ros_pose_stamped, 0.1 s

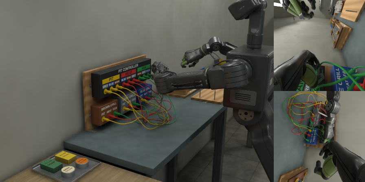R 469 -339 252, 56 -41 -71, 59 81 0, 9, tips 17 30 107, 18 64 108, 6 43 74, -10 40 66, -21 39 59. L 633 -220 199, 74 -28 -61, 0 91 -41, 0, tips 19 -36 106, 19 -54 107, 6 -44 72, -10 -40 64, -21 -39 58. Base. Camera -276 1438 653, 50 -82 -28, -85 -53 0
right_pose: {position: {x: 0.4685, y: -0.3385, z: 0.2518}, orientation: {x: 0.288, y: 0.880, z: -0.117, w: 0.360}}
right_gripper: {position: 0.0085}
right_thumb: {thumb_x: 0.0172, thumb_y: 0.0299, thumb_z: 0.1066}
right_index: {index_x: 0.0179, index_y: 0.0637, index_z: 0.1079}
right_middle: {middle_x: 0.0058, middle_y: 0.0431, middle_z: 0.0742}
right_ring: {ring_x: -0.0098, ring_y: 0.0400, ring_z: 0.0662}
right_little: {little_x: -0.0213, little_y: 0.0391, little_z: 0.0595}
left_pose: {position: {x: 0.6331, y: -0.2201, z: 0.1994}, orientation: {x: -0.083, y: 0.893, z: -0.192, w: 0.399}}
left_gripper: {position: 0.0000}
left_thumb: {thumb_x: 0.0189, thumb_y: -0.0357, thumb_z: 0.1055}
left_index: {index_x: 0.0189, index_y: -0.0540, index_z: 0.1074}
left_middle: {middle_x: 0.0063, middle_y: -0.0435, middle_z: 0.0720}
left_ring: {ring_x: -0.0097, ring_y: -0.0403, ring_z: 0.0642}
left_little: {little_x: -0.0212, little_y: -0.0389, little_z: 0.0577}
base: {forward: 0.0000, left: 0.0000, turn_left: 0.000}

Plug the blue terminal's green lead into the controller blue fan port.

right_pose: {position: {x: 0.4693, y: -0.3387, z: 0.2513}, orientation: {x: 0.288, y: 0.880, z: -0.117, w: 0.359}}
right_gripper: {position: 0.0088}
right_thumb: {thumb_x: 0.0171, thumb_y: 0.0299, thumb_z: 0.1066}
right_index: {index_x: 0.0180, index_y: 0.0634, index_z: 0.1079}
right_middle: {middle_x: 0.0057, middle_y: 0.0433, middle_z: 0.0745}
right_ring: {ring_x: -0.0099, ring_y: 0.0401, ring_z: 0.0656}
right_little: {little_x: -0.0208, little_y: 0.0394, little_z: 0.0592}
left_pose: {position: {x: 0.6446, y: -0.2159, z: 0.1983}, orientation: {x: -0.085, y: 0.892, z: -0.190, w: 0.401}}
left_thumb: {thumb_x: 0.0184, thumb_y: -0.0428, thumb_z: 0.1029}
left_index: {index_x: 0.0201, index_y: -0.0471, index_z: 0.1033}
left_middle: {middle_x: 0.0063, middle_y: -0.0435, middle_z: 0.0691}
left_ring: {ring_x: -0.0097, ring_y: -0.0403, ring_z: 0.0613}
left_little: {little_x: -0.0201, little_y: -0.0389, little_z: 0.0556}
